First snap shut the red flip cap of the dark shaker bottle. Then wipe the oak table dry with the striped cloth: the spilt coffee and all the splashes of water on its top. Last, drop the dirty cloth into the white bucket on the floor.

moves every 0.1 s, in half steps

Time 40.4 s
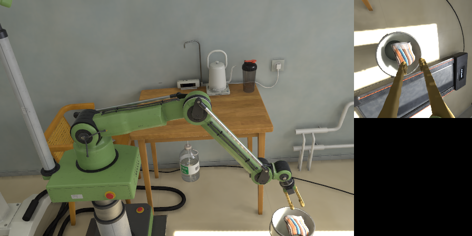C533 R621837522538593499593462496039e502682527

hold
hold
hold
R498498499500500500504
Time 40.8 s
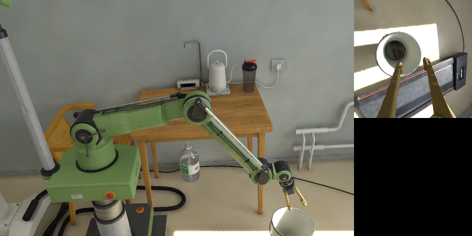C533 R621836522538593499593462496059e502682527

R498484499
R500466500500500500510
R500440500
R499422497500500500516
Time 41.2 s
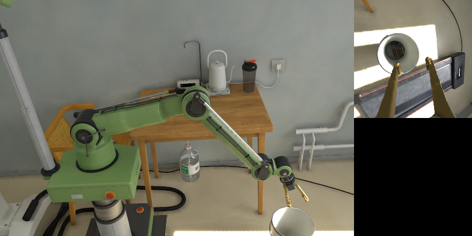C533 R621830522538593499593462496072e501676527

R499410497
R499408497500500500516
R498408499
R498412499500500500510
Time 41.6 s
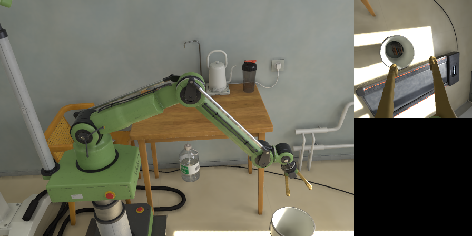C533 R621808522537593499593463496093e496660527

R501430498
R501450498
R501472498
hold
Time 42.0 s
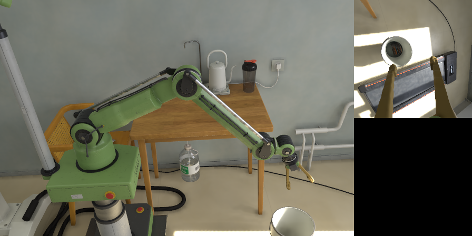C533 R621799522537593499593463496096e493652527

hold
hold
hold
hold
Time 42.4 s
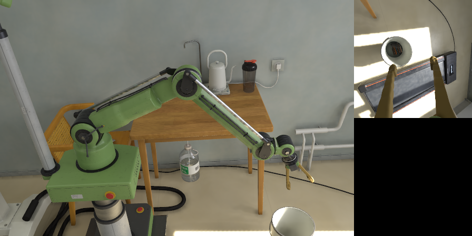C533 R621799522537593499593462496096e493651527

hold
hold
hold
hold
